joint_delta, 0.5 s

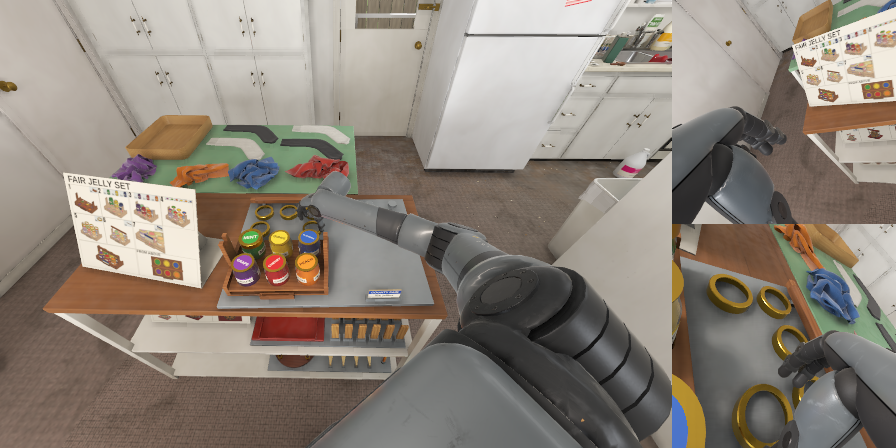R joints 30 45 -36 75 46 -47 14, 675 -332 60, -2 -2 -100, 98 18 -2, 77, tips 16 0 123, 28 93 125, 6 93 125, -13 40 66. L joints -3 65 43 133 77 -103 25, 416 421 445, 0 0 -100, -100 0 0, 96, tips 17 13 122, 29 -106 123, 6 -107 125, -18 -107 121. Torso joints 737. Base. Head -35 46. Camera 116 -46 693, 57 -40 -72, -57 -82 0

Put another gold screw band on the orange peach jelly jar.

R505472488440519545460504t500499500i500501500m500502500r500500499 L500500499500500500500500 B500500500 E500500
